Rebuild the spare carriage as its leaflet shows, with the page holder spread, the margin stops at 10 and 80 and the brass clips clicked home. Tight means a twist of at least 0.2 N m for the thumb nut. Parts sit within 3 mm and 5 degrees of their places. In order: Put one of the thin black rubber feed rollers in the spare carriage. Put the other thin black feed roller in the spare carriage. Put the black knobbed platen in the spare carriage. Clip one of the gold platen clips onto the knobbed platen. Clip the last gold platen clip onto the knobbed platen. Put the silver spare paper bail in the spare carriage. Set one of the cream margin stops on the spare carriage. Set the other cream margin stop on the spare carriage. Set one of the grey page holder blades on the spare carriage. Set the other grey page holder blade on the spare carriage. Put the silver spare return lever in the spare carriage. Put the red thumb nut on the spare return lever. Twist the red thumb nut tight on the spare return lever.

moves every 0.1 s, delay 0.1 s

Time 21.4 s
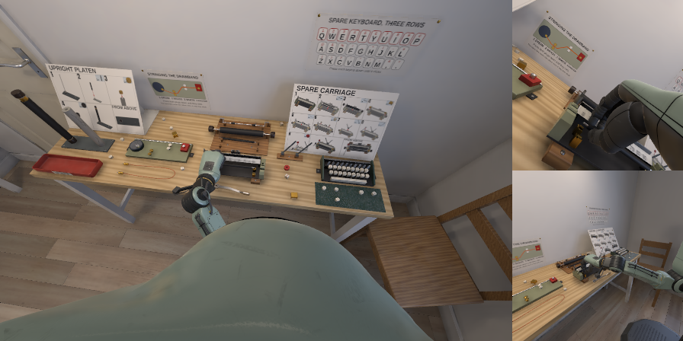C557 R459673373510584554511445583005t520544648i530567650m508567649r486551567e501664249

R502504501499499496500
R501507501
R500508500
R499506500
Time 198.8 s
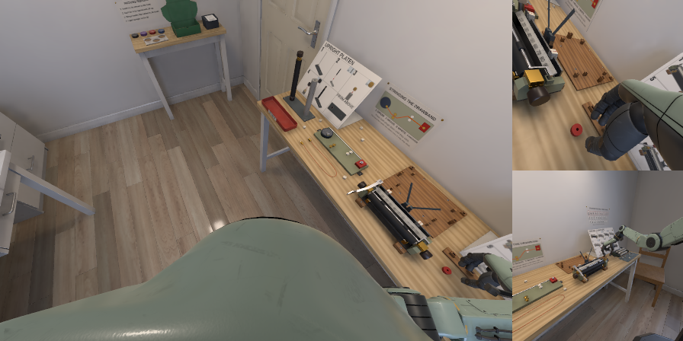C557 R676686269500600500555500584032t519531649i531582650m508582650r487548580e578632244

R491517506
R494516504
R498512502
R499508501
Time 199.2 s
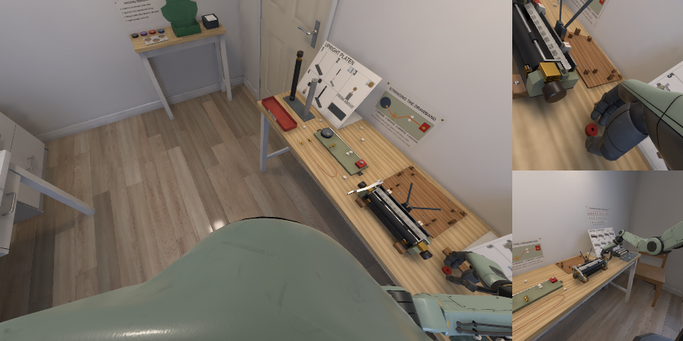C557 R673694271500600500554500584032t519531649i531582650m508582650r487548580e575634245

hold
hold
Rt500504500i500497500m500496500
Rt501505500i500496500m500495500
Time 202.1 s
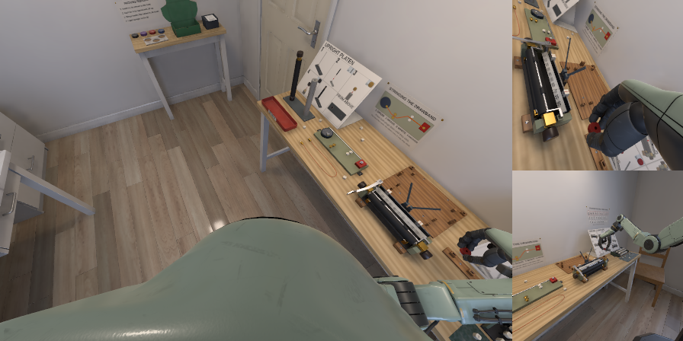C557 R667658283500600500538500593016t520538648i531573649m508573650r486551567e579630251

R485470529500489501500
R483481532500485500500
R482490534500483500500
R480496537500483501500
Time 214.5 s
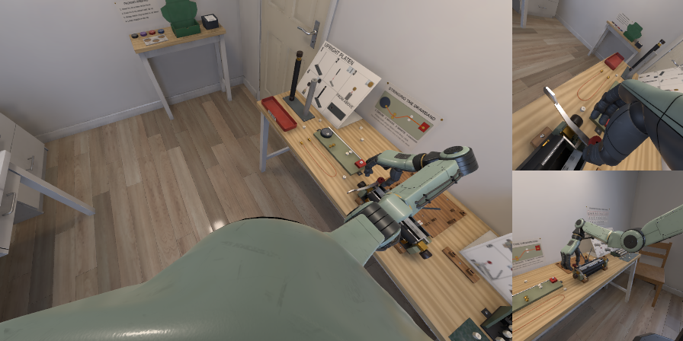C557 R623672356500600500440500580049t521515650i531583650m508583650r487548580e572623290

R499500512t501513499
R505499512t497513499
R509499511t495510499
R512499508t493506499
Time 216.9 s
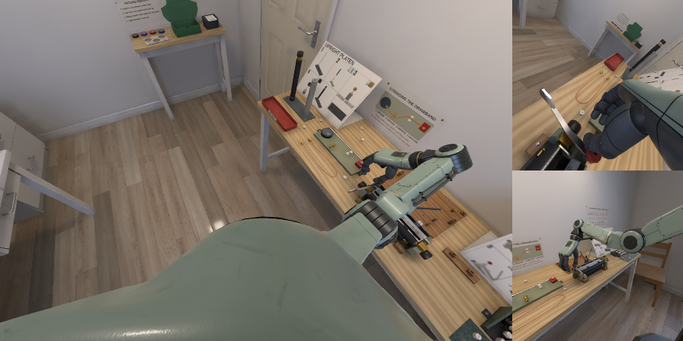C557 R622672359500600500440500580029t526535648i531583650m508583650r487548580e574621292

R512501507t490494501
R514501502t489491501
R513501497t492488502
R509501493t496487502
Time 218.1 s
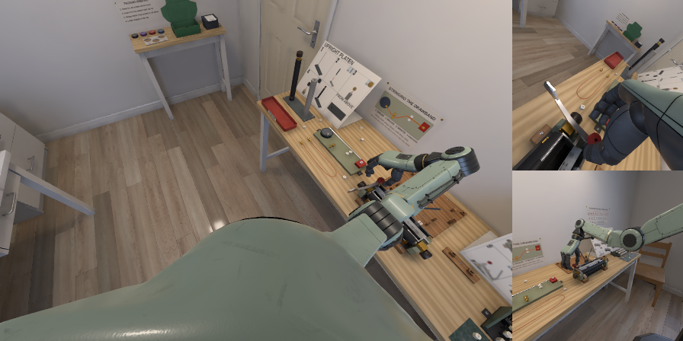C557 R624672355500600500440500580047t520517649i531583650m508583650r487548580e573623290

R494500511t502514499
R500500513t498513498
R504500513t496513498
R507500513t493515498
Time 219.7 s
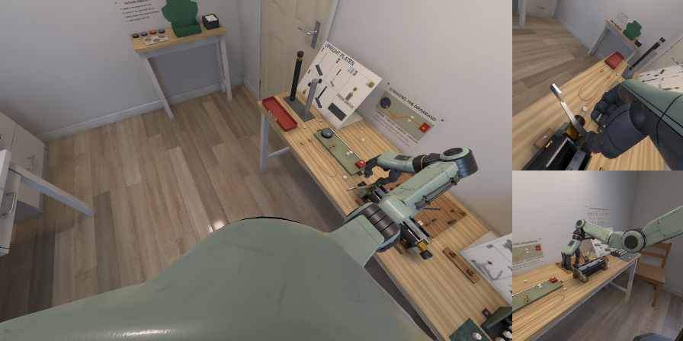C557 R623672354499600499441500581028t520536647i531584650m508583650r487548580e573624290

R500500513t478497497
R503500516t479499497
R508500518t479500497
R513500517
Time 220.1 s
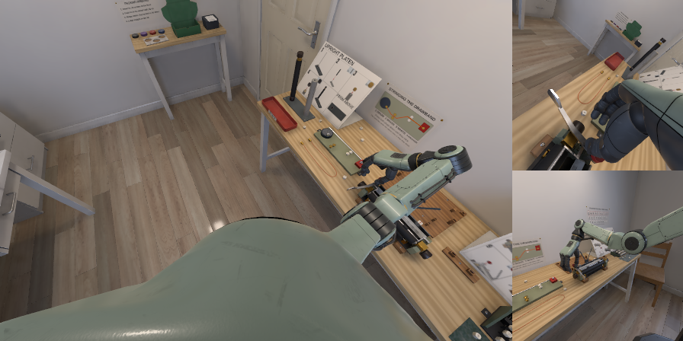C557 R622672358499600498441501581038t521527648i531584650m508583650r487548580e573623292

R517501514t475503497
R520501508
R514501498t506496502
R507497493t516498503
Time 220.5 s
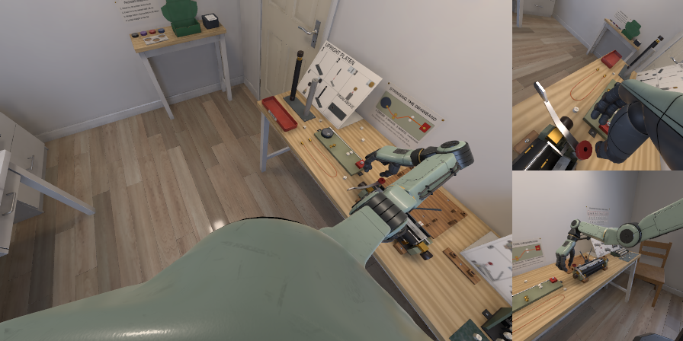C557 R626673360499600499440500580034t498531645i531584650m508583650r487548580e577614293

R502497492t518499503
R499500492t512499501
R496502490t510500501
R492501489t512499501
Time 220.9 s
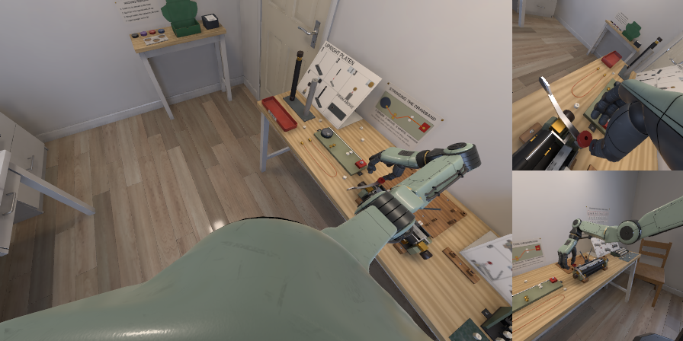C557 R628672358500600500440500580035t511530648i531584650m508583650r487548580e578615292

R487500490t515499501
R483500494t518500501
R482501498t521503501
R485501505t520513499
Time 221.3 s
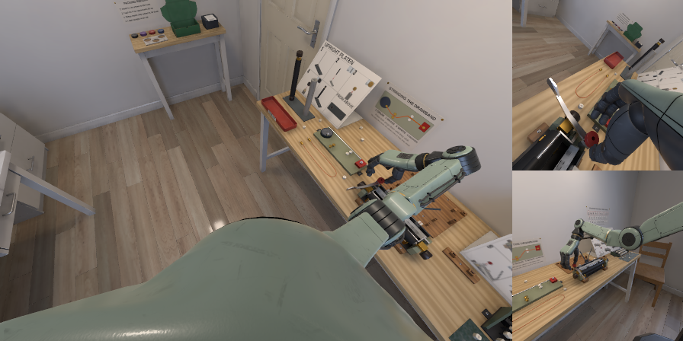C557 R625672355501600500439500579047t511518649i531584650m508583650r487548580e574621290

R492500511t509514498
R499500512t503509499
R505500510t494501500
R508500508t490497501
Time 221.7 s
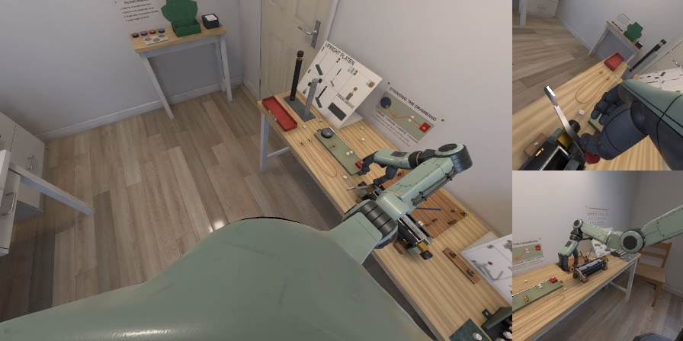C557 R622672358500600500440500580033t530532648i531584650m508583650r487548580e573622291

R511499506t491494501
R514500503t489492502
R515502498t486490502
R513503493t484486502
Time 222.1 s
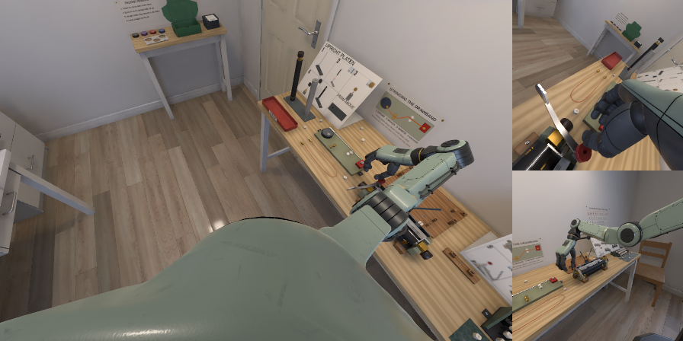C557 R626672361499600499440500580026t530539647i531584650m508583650r487548580e578614294

R509503489t483482502
R504503486t489478502
R497502485t497482501
R498501485t502489501
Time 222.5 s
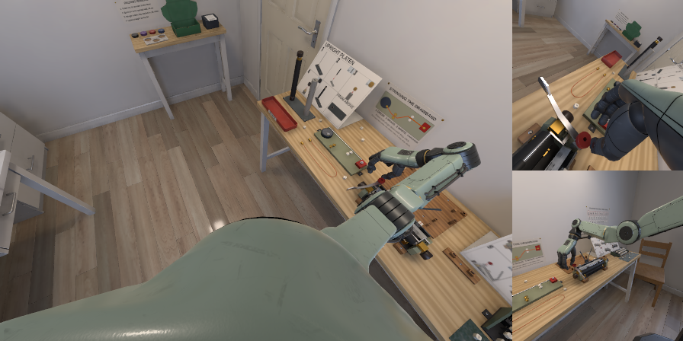C557 R628672357500600500440500580041t509524648i531584650m508583650r487548580e576617291

R505500485t505496501
R508500488t507506500
R505500494t507510500
Rt505510499
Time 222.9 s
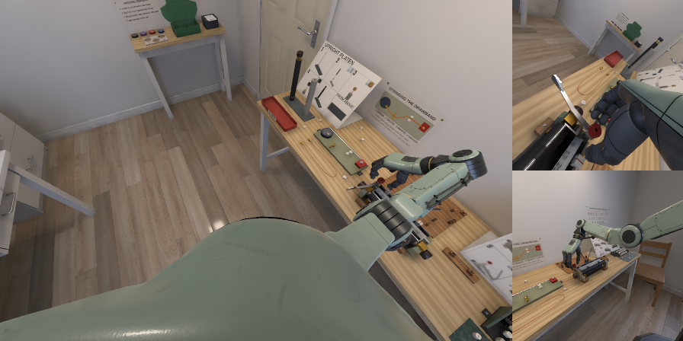C557 R630672352500600500440500580044t516520649i531584650m508583650r487548580e578618289

Rt503506500
hold
R500500500
Rt500501500i500499500m500498500
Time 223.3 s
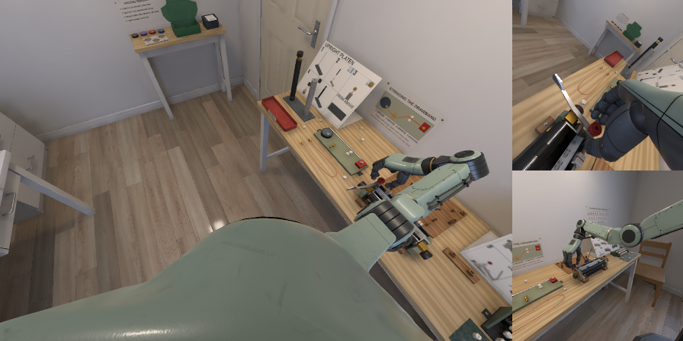C557 R630672352500600500440500580036t519528649i531584650m508583650r487548580e578618289

Rt500504500i500496500m500495500
Rt500505500
Rt500505500i500496500m500495500
Rt500505500i500496500m500495500
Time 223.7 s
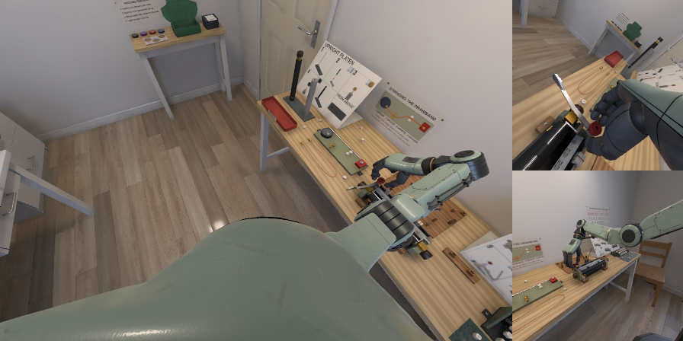C557 R630672352500600500440500580030t520531649i531581650m508580650r487548580e578618289

Rt500504500i500496500m500495500
Rt500504500i500496500m500495500
Rt499500500i500496500m500499500
Rt500499500i500496500
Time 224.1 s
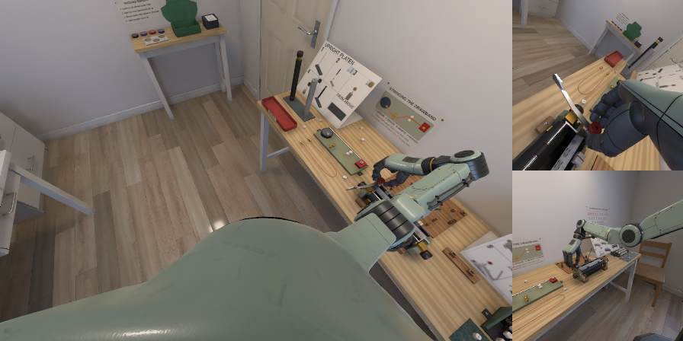C557 R630672352500600500440500580020t520536649i531575650m508575650r487548580e578618289

Ri500498500
Rt501513497i499496499m500493498r500500499
Rt502523493i498491497m500489496r500500496
R500500499500502500500t502521494
R500499500500511500500t502522493i498490496m499489495r500500496
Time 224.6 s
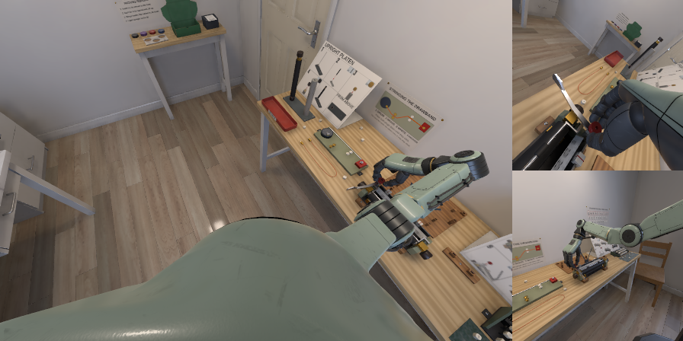C557 R630672352500600500440500580017t520538648i531574650m508573650r487548577e578618289

R500498500500520500500r500500497
R500498500500525499500r500500497
R500498500500530499500t504523493i498490497m500488495r500501497
R500498500500535500500r500501497
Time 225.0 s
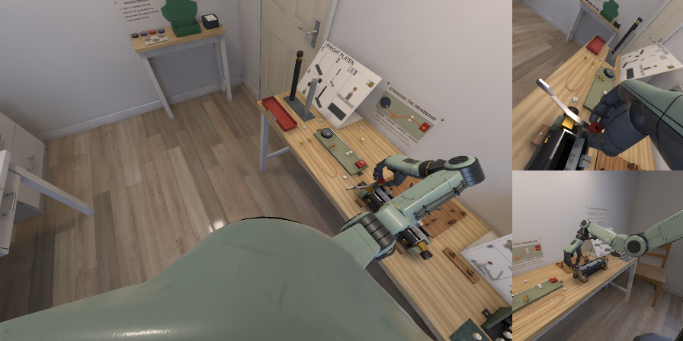C557 R630672351500600499475501597016t516538648i531573649m508573650r487548573e569631283

R500499500500537500500t507526491i498489496m500487494r500501497
R499499500500536499500t509528490i498488496m499485493r500501497
R499499500501524499500t510529489i497487495m499485493r500501497
Rt512529489r500501498
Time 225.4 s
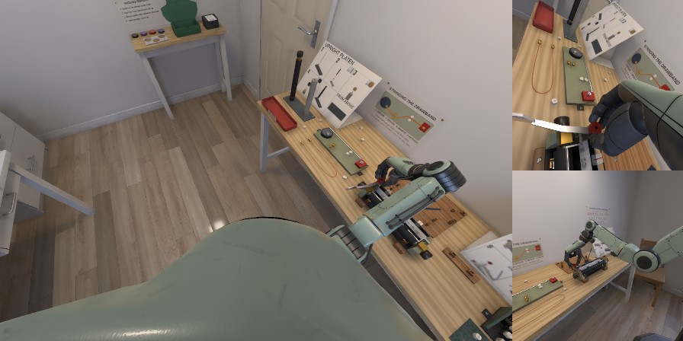C557 R630672352500600500521500598014t513539648i532572649m508573650r487550569e559641280

Rr500502498
hold
Rt511524492i497489496m499487494
Rt504509498i499496499m500495498r500499501
Rt500499500i500501500m500501500
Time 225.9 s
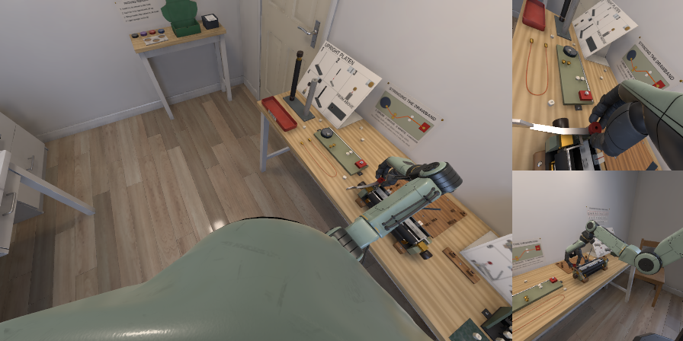C557 R630672352500600500523500597015t513539648i531572649m508573650r487552567e557642279

hold
Rt501500500i500501500m500501500
Rt501500500
Rt501498500i500502500m500502500
Rt502494500i500507500m500507500r500499503
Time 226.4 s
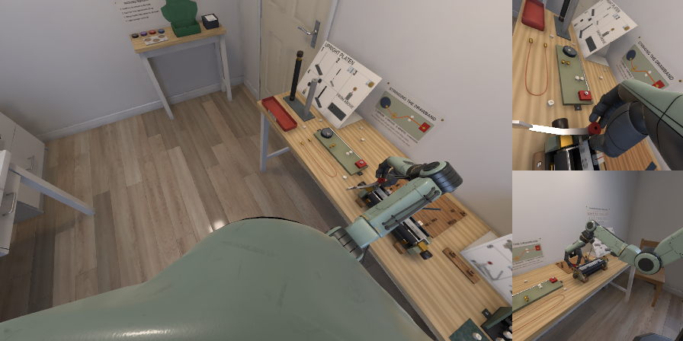C557 R630672352500600500524500597019t513537648i532575650m508575650r487551568e557642279

Rt505491500i500510500m500509500r500499506
Rt505494500i499507500m500506500r500498508
Ri499502500r500499507
Rt502500500r500499505
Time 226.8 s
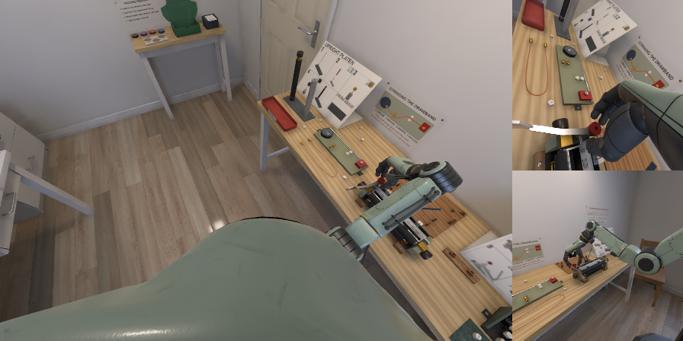C557 R630672352500600500524500597035t518529648i531584650m508583650r487549576e557642279

R500500500500498500500r500500503
R500500500499485500500r500500502
R500500500499470500500
R501499500500464501500
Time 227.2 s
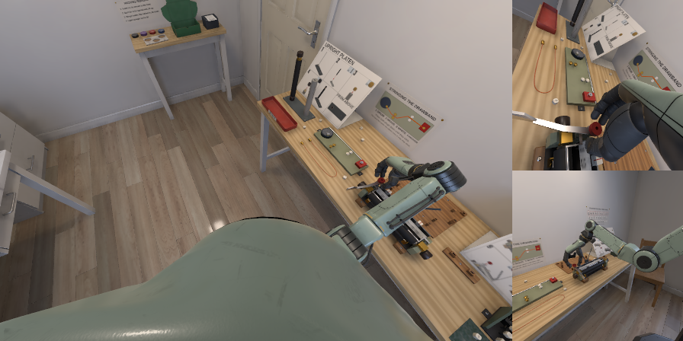C557 R630672352501600499500501600035t519529648i531583650m508583650r487549579e563638281

R502499499500464501500
R501499500500467500500
R500499500500471500500
R500499500500474501500
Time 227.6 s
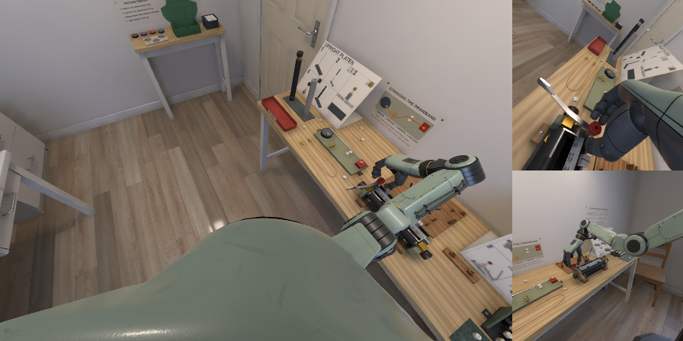C557 R630672352501600499451501587035t519529648i531583650m508583650r487549579e574623286

R500499500500485501500
R500499500500495500500
R499499500
Rt501501500i500499500m500498499
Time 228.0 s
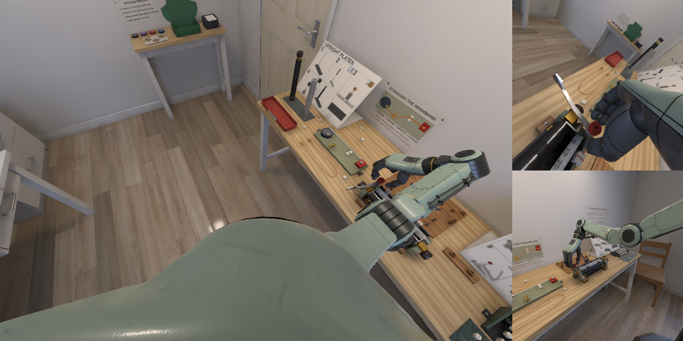C557 R630672352500600500439500579035t519529648i531583650m508583650r487549579e578617289

R500500500500501500500t501504500i500496500m500494499
Rm500495500
R500500500t500504500i500496500m500496500
Rt500503500i500496500m500496500
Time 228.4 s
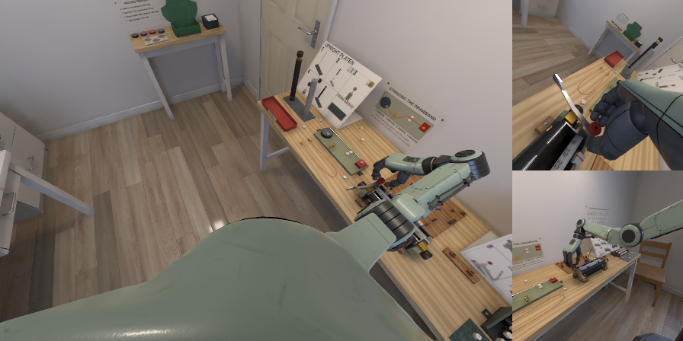C557 R630672352500600500440500580026t520533648i531579650m508578650r487549579e578618289

Rt500503500i500496500m500495500
Rt500503500i500496500
Rt500503500i500496500m500501500
Rt499500500i500496500m500501500
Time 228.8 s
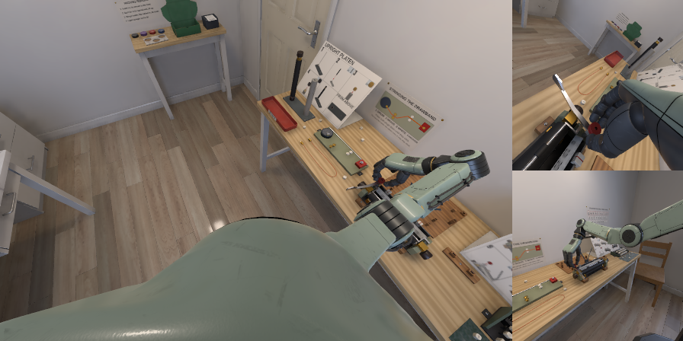C557 R630672352500600500440500580020t520536648i531574650m508575650r487549579e578618289

Ri499500500m500499500
Rt501510497i499496498m499493498r500500498
Rt502517495i499492497m499490496r500500496
R500500500500502500500t501515496i499493498m499492497
R500500500500511500500t501517496i499492498m500491497r500500496
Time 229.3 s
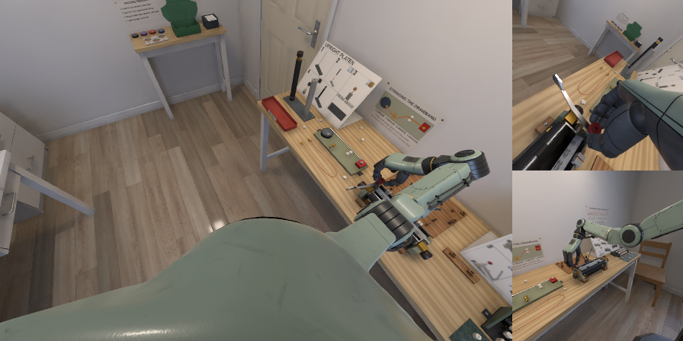C557 R630672352500600500440500580017t520537648i531573649m508573649r487549577e577618288

R500500500500522500500t502520494i498491497m500490496r500500497
R500500500500528500500t503522492i498489496m500488495r500500497
R500500500500532500500t505525491i498488496m499486494r500501497
R500500500500534499500t508527490m499485493r500501497
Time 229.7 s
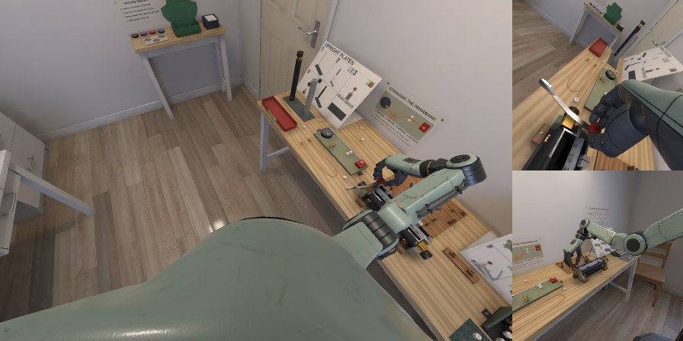C557 R630672352499600499471500596016t515538648i531572649m508574650r487549573e568632283

R500500500500534499500t509527490i497488496r500501497
R501500500501526499500t510527490m499484493r500501497
R501500500500512500500
R501500500500503500500
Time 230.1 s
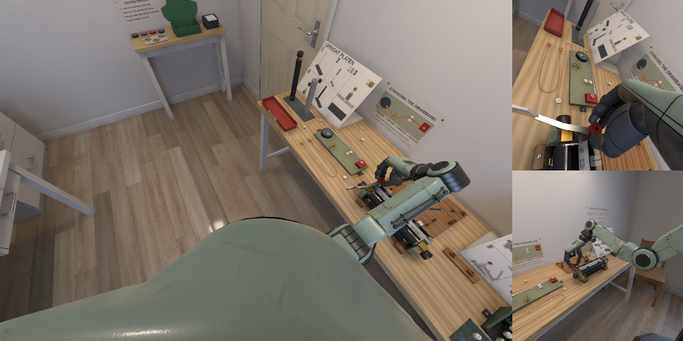C557 R630672351500600500513500599015t514539647i531571649m508574650r487550569e560640280

Rt512527490i497488495r500501499
hold
Rt506514496i498493498m500493497
Rt499500500i500499500m500499500r500499501
Rt500499500i500500501m500501500
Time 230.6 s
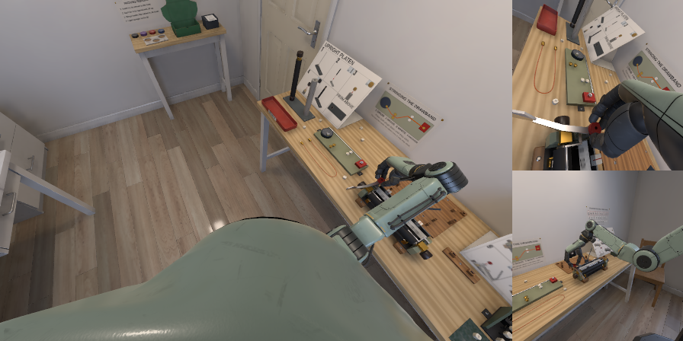C557 R630672352500600500513500599015t514539647i531572649m507573650r487551568e560640280

Rt500499500i500501500
Rm500501500
Rt501499500i500501499
Rt501495500i500505500m500505500
Rt504491501i499509500m500509500r500499505
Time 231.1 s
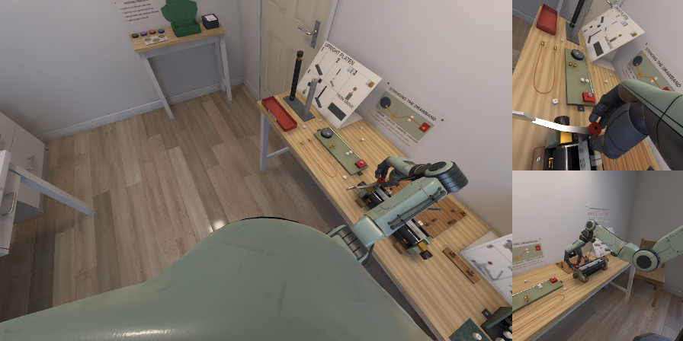C557 R630672352500600500514500599020t514536648i532575650m507575650r487550569e560640280

Rt504493501i499509500m501509500r500499507
Rt504497501i499505500m501504500r500499507
Ri500501500r500499506
hold
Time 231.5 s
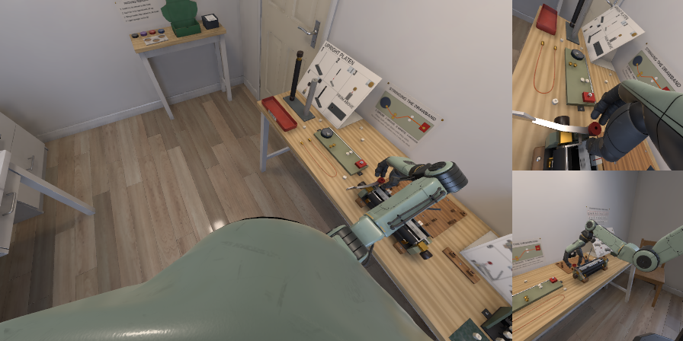C557 R630672352500600500514500599036t518529649i531584650m508584650r487549576e560640280

R498494501500501500500t501497500i500503500m500503500r500500503
R494483502500504500500t501495500i500505500m500505500
R489477504499509500500t501495500r500500501
R482477506499513500500
